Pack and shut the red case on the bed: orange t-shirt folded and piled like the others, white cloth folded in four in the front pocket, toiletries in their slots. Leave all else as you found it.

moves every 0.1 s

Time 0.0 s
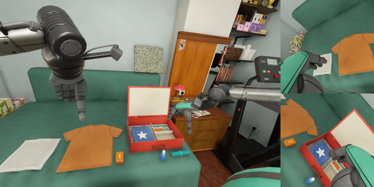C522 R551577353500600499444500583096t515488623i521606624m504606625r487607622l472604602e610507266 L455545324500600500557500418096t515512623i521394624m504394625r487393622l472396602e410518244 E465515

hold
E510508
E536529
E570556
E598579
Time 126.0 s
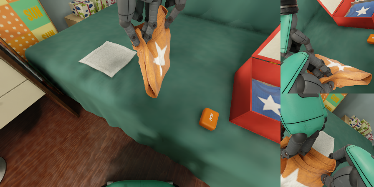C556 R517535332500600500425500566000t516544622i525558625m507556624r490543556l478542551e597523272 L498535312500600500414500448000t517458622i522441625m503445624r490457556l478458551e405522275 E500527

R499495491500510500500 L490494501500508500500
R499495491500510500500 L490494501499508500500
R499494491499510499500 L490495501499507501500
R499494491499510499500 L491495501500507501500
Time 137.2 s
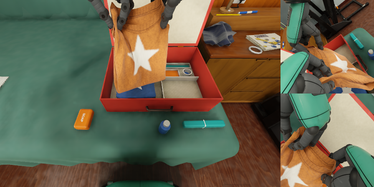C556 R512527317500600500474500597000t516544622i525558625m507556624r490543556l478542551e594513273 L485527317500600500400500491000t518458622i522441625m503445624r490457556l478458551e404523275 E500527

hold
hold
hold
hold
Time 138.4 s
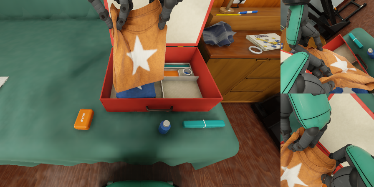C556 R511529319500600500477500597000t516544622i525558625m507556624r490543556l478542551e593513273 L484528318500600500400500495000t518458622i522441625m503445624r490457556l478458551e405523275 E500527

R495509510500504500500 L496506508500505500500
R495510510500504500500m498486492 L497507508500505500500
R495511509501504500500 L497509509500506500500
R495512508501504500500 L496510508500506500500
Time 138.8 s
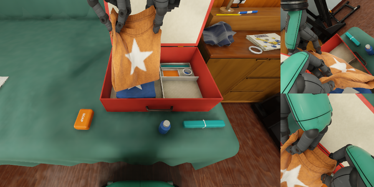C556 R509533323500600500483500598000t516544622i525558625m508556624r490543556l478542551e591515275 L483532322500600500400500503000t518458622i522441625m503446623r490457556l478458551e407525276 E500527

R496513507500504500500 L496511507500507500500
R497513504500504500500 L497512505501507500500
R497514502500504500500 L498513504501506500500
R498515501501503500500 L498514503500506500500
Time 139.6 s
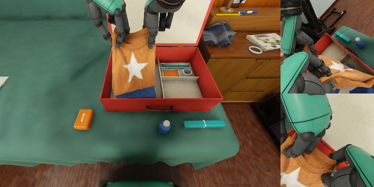C556 R507545325500600500492500600000t516544622i525558625m509556624r490543556l478542551e589520277 L481544325500600500402500520000t518458622i522441625m503446623r490457556l478458551e408531277 E500527

R500514500 L499517500500504501500i498517493
R500513500500502500500 L499515500500504501500t501472485
R500511500500502500500 L500513500500503500500
R500506499 L500508500i499518493
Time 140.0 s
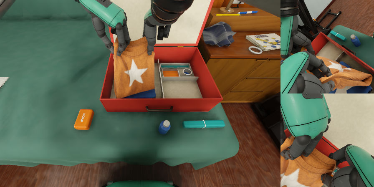C556 R507551325500600500495500600000t516544622i525558625m509556624r490543556l478542551e589522277 L480551325500600500403500526000t518458622i521441625m503446623r490457556l478458551e409534276 E500527

L500503499500501500500
hold
R500499500
hold
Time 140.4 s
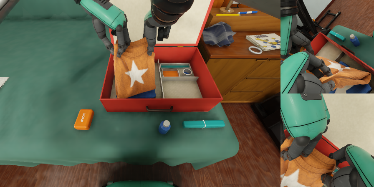C556 R507552325500600500495500600000t516544622i525558625m509556624r490543556l478542551e589522277 L480552325500600500404500527000t518458622i522441625m503446623r490457556l478458551e409535276 E500527

hold
hold
hold
R500502494500503500500 L500501498500501500500
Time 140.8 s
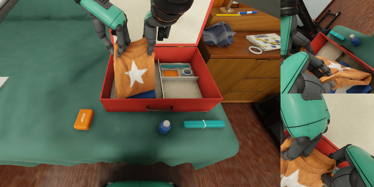C556 R507552325500600500496500600000t516544622i525558625m509556624r490543556l478542551e589522277 L480552325500600500404500527000t518458622i522441625m503446623r490457556l478458551e409535276 E500527

R500504490500505500500 L500503496500503500500
R500505488500506500500 L500505495500504500500e498500499
R500505488500506500500 L501505496500504500500
R501506489500507499500 L501505497500504500500
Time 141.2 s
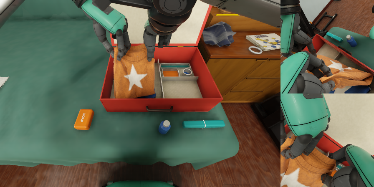C556 R507554320500600500504500600000t516544622i525558625m509556624r490543556l478542551e588523277 L481554324500600500405500532000t518458622i522441625m503446623r490457556l478458551e408535276 E500527

R501507491500506499500 L501506497500504500500
R500507493500504500500 L500507498500503500500
R500507495499503500500 L500508499
R500508499 L500508501
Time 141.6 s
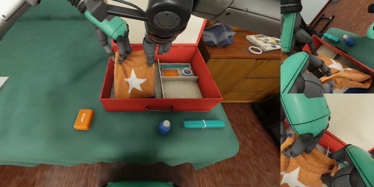C556 R507557318500600500510500599000t516544622i525558625m509556624r490543556l478542551e588524278 L481557323500600500406500535000t518458622i522441625m503446623r490457556l478458551e408536276 E500527

R500509504500500500500 L500508503
R500509509500498500500 L500509507500499499500
R501509513500498500500e502501499 L500509510500498499500
R501510515500498500500 L500509512500497500500
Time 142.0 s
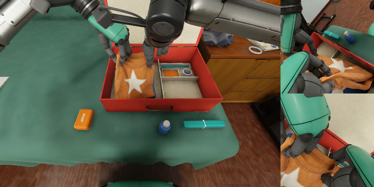C556 R507561322500600500508500600000t516544622i525558625m509556624r490543556l478542551e588525278 L481561326500600500406501533000t518458622i522441625m503446623r490457556l478458551e409538276 E500527

R501510517500498500500 L500510513501497500500
R501511517500497500500 L500511513501497500500
R500512517 L500512514
R500513517501498500500 L500513514500498500500
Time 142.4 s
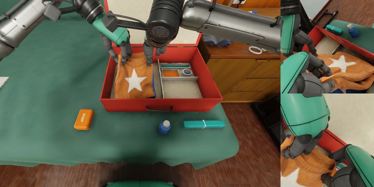C556 R507567329501600499505501600000t516544622i525558625m509556624r490543556l478542551e587527278 L481566332500600500405500530000t518458622i522441625m503446623r490457556l478458551e412539277 E500527

R501514517501498500500 L500513514500498500500
R501514518501498500500 L500514515500498500500
R501514518500498500500 L501514516500498500500
R500514517 L501514515501498500500
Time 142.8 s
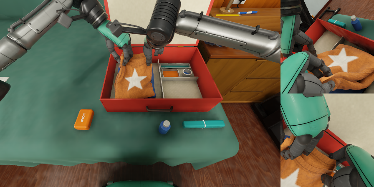C556 R507573337501600499502501600000t516544622i525558625m509556624r490543556l478542551e586530278 L481573339500600500404500527000t518458622i522441625m503446623r490457556l478458551e416540279 E500527

R501513516500499501500e497503502 L500513514501498500500
R501513515 L500512513e509499504
R501512514 L500512512e510498504
R500511512501500500500 L501511511e511498504
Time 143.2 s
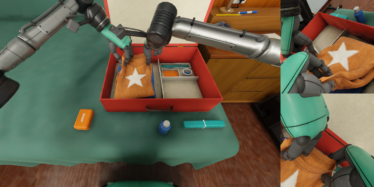C556 R508577343500600499501501600000t516544622i525558625m509556624r490543556l478542551e584532279 L481577343500600500403500526000t518458622i522441625m503446623r490457556l478458551e420540280 E500527

R500512510 L500512509
R501512510 L500511509
R501510509 L500510509
R501509508 L501509508
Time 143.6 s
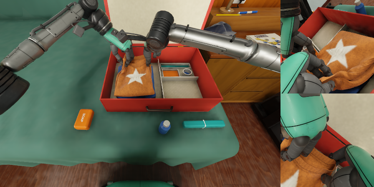C556 R508583347500600500501500600000t516544622i525558625m509556624r490543556l478542551e582534279 L481583348500600500403500526000t518458622i522441625m503446623r490457556l478458551e425540282 E500527

R500509507 L500509507
R500508507 L500508506
R501507506 L500507505
R501504503 L501504503
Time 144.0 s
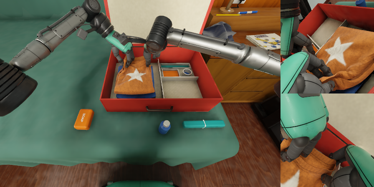C556 R508587350500600500501500600000t516544622i525558625m509556624r490543556l478542551e581535280 L481586350500600500403500526000t518458622i522441625m503446623r490457556l478458551e429540283 E500527

L500501501
hold
R500499500
hold
L500500500
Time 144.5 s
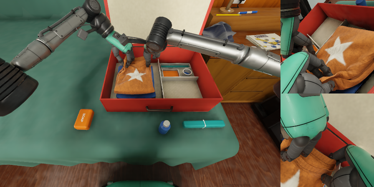C556 R508587350500600500501500600000t516544622i525558625m509556624r490543556l478542551e581536280 L481586350500600500403500526000t518458622i522441625m503446623r490457556l478458551e429540283 E500527

R500501500 L500502500
R500503501 L499503501
R501505501 L499504502
R501505501 L499505502
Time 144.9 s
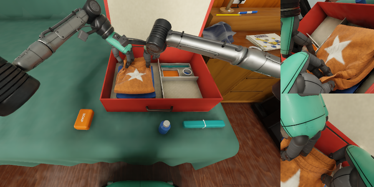C556 R508588351500600500501500600000t516544622i525558625m509556624r490543556l478542551e581536280 L481588351500600500403500526000t518458622i522441625m503446623r490457556l478458551e430540283 E500527

R501505501 L499505502
R500505501 L498505502
R500506501501500500500 L499505502
R500505501 L499505501499500500500
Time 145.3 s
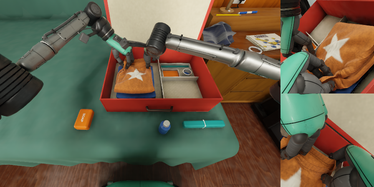C556 R508591351500600501501499600000t516544622i525558625m509556624r490543556l478542551e580537280 L480590352500600500403500526000t518458622i522441625m503446623r490457556l478458551e431541283 E500527

R501503500 L499503501
R501502500
hold
hold
L500501500
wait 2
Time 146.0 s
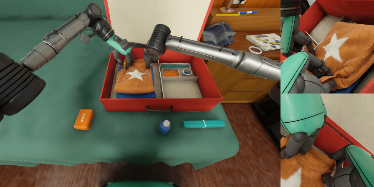C556 R508591352500600501501499600000t516544622i525558625m509556624r490543556l478542551e581538280 L480591352500600500403500526000t518458622i522441625m503446623r490457556l478458551e433541284 E500527

Rt502524488i495484494m497487494r500500501 Lt501475488i498516494m502510495r500501501l500500501
R500501501t500511496i497490497m497493497r500499502l500499501 L499500500t499488495i500510497m502504498r500502504l501502503
Rt499493501i499500499m498502500r500499505l501498505 Lt497504501i501501499m502496501r500502507l501501504
R501501501t499491502i500500499m499502500r500498508l501498508 L499501501t496506502i501500500m502496502r500501504l500501504
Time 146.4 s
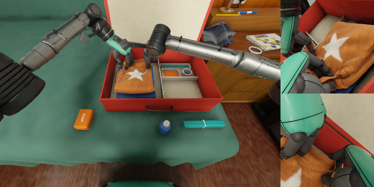C556 R508591352500600501501499600002t515541623i524559625m506557625r490542560l479540554e580538280 L480591352500600500403500526004t518461623i523441625m505443624r490459561l479460555e433541283 E500527

R501501501t499486502i499503499m500506500 L499501501t496511502i500496500m502492502r500500502l500501503
R501500502i499502500m500504501r500498503 Lt497508501i500497500m502495501r500500502l500500502
R500500502t500488501i500506500m500506501r500500502l500500501 L499499500t499508500i500494500m502491500l500500502
R500500502499500500500t500492501i500502501m500501501r500500501 L499500500t500500499i500499500m501495500r500500502
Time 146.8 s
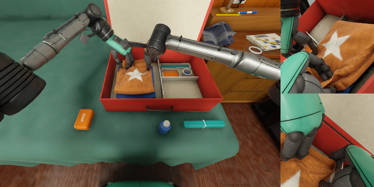C556 R509592353500600500501500600020t515529624i524563625m506563625r490540565l479539559e580538280 L479591352500600500403500526020t514471625i524436625m507435625r490459564l478460558e433540284 E500527

R501500502t500490500i500504500m500504500 L499500501501500500500t501503499i500496500m500492500r500500502
R501500502t500494500i500501500m500501500 Lt501500500i500499500m500496500l501500501
R501500502t500491500i500504500m500505500 L499500501t501504500i500495500m499493500r500501501
Rt500495500i500502500m500503500 Lt500502500i500498500m499496500r500501501
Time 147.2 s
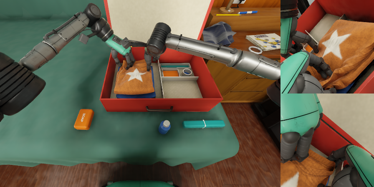C556 R509592354500600500501500600028t515523624i524566625m506566626r490540566l479539559e580538280 L479591353500600500403500526025t515472624i524434625m507430625r490459565l478460559e433540283 E500527

R500501502t500493500i500505500m500505500 L499500500t500505500i500495500m499494500l500501501
Rt500496500i500503500m500502500 Lt500502500i500497500m500497500
R500500501t500494500i500504500m500504500 L499500500t500504500i500495500m500495500
R501500501t500496500 Lm500497501
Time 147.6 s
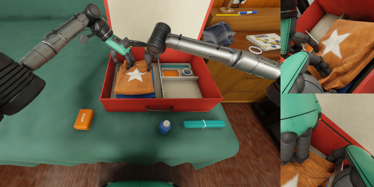C556 R509592354500600500501500600038t515518624i523571625m506571626r490540566l479539559e579538280 L479591353500600500403500526035t515477624i524429625m506425625r490460566l478461560e433540283 E500527

Ll501500500
Rt500499501 L500500500
Rt500500501 Lm500500501
Rt499501501 Lm500501500
Rt499501500 Lm500502500
Rt499502500
Lm500502500
Rt499502500 L501501500
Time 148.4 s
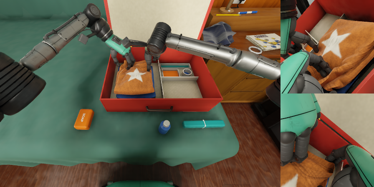C556 R509592355500600499501501600038t515519625i524572625m506572626r490540566l479539559e579538280 L479591353500600500403500526036t515478624i524428625m506426625r490460566l479461560e433540284 E500527

Rt499502500 Lm500502500
Rt499503500
hold
hold
hold
Rt500502499
Rt500503499
Li500500501m500501500
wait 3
Rt500501500 Li501500500
hold
hold
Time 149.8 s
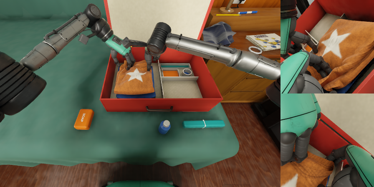C556 R509592355500600500501500600035t515522624i524572625m506572626r490540566l479539559e579538280 L479592353500600500403500526035t515478624i524428626m506428625r490460566l479461560e433540284 E500527

R500498500500499500500 L500498500
R500496501 L500495500
R500494501t500500501 L499494500i500499499
R500493500501500500500 L499494500
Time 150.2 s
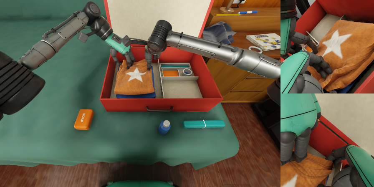C556 R509590355500600499500501600035t515522625i524572625m506572626r490540566l479539559e579538280 L479590353500600500403500526035t515478624i524428625m506428625r490460566l479461560e433540284 E500527

R500491500t500499500 L499494500i499499500m500499500
R500490500 L499494500
R501489499e502492501 L496495499500499500500
R502489498 L494496499500497500500i500501500
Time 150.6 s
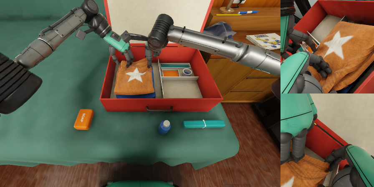C556 R509586355500600500500500600036t515521624i524572625m506572626r490540566l479539559e580536280 L477588353500600500403500525036t515478624i523427626m506427625r490460566l479461560e432539283 E500527

R504486497 L490496500500495500500
R504484496 L488495500500494500500
R505483495 L487494499500493500500
R505483495500499500500 L487491498499491500500
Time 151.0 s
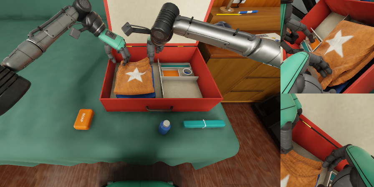C556 R511580353500600500500500600036t515521624i524572625m506572626r490540566l479539559e582533280 L473585353500600501401500516031t514474623i524428625m506427625r490460566l479461560e425540282 E500527

R505482493500498500500 L485485496499488500500t501505501e472499491
R505481490500497500500 L485480494500485500500t501507501e466498488
R506481488500496500500 L485476491500482500500t502509502e464497485
R507481487500496500500 L486474490500481500500t501511502
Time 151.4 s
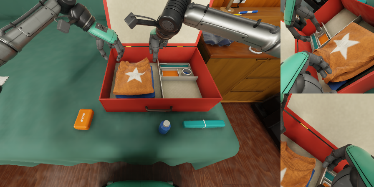C556 R513573349500600501496499600036t515521624i524572625m506572626r490540566l479539559e587530278 L468578351499600500400499497034t515477624i524428625m506427625r490460566l479461560e413540277 E500527

R507483486500495500500 L487475489500481500500t500504500
R508487485499495500500 L487480489500481500500t500499499
R508490485499495500500 L487486489499482499500t500497499
R508491485500495500500 L486490488499483499500
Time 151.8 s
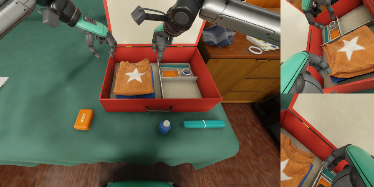C556 R517567344500600500489500599036t515521624i523572625m506572626r490540566l479539559e593529275 L463570347500600500405500470037t516480624i524428625m506427625r490460566l479461560e401539270 E500527

R508492484500495500500 L486493488500484500500
R508493483500495500500 L486493488500485500500
R509494483499495500500e514495490 L485494487500485500500
R509495483499495500500 L485495486500485500500
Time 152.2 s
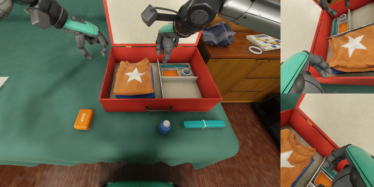C556 R521564336500600500481500598036t515521624i523572625m506572626r490540566l479539559e599527270 L456566341500600500415500447036t515479624i524428625m506427625r490460566l479461560e391538262 E500527

R508495483500495500500 L485496487500486500500
R508496483500496500500 L486496487499487500500
R508497483500496500500 L487497487499487500500
R508498484500496500500 L487498488500488500500e486492482
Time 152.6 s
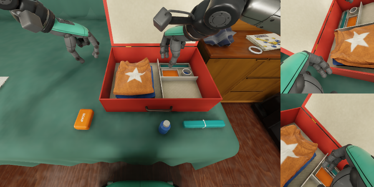C556 R524563329500600501475499597036t515521624i523572625m506572626r490540566l479539559e605527265 L450565335500600500427500431036t515479624i524428625m506427625r490460566l479461560e385536255 E500527

R507498485500496500500 L487499488500489500500
R506499487499496500500 L489499490500491500500
R504500492 L494500493500494500500
R502500497500499500500 L498500498
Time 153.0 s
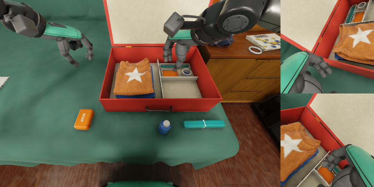C556 R526563324500600500471500596036t515521624i523572625m506572626r490540566l479539559e609527261 L446565332500600501436501423036t515479624i524428625m506427625r490460566l479461560e380534248 E500527

hold
hold
R496500502500497500500t500497500i500503500m500503500
R493500505500494500500t500492500i500509500m500508500
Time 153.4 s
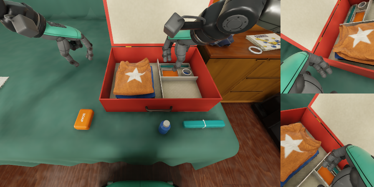C556 R525563325500600500467499595039t515520624i524574625m506574626r490540566l479539559e609527261 L446565332500600500436500423036t515479624i524428625m506427625r490460566l479461560e380534248 E500527

R492500507500493500500t500487500i500513500m500513500
R492501508500492500500t500484500i500516500m500516500
R490501508500491500500
R490502508500491500500
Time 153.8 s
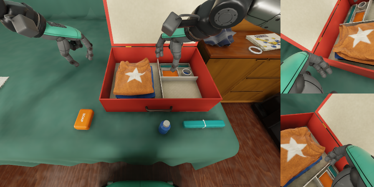C556 R522563328500600500458500591070t515505624i524590626m506590626r490540566l479539559e606528264 L446565332500600500436500424036t515479624i524428625m506427625r490460566l479461560e380534248 E500527

R490502508500490500500
R489503509500489500500
R488503510500489500500e491499508
R488504510500489500500
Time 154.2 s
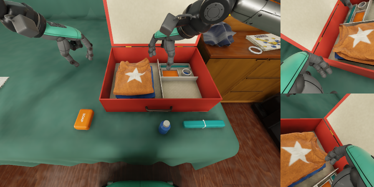C556 R517565333500600500443500582074t515502624i524591625m506592626r490540566l479539559e603529267 L446565332500600500436500424036t515479624i524428625m506427625r490460566l479461560e380534248 E500527

R488504511501488500500
R488506510501487500500
R488505511500487500500
R488505511500487500500
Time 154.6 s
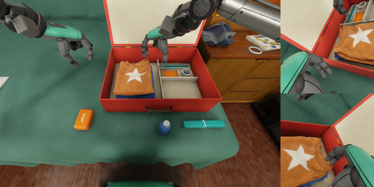C556 R512567337501600500428501570074t515502624i524591625m506592626r490540566l479539559e598530271 L446565332500600500436500424036t515479624i524428625m506427625r490460566l479461560e380534248 E500527

R487506511500487500500
R486507511501486500500
R486506512501486501500
R486506512500485501500
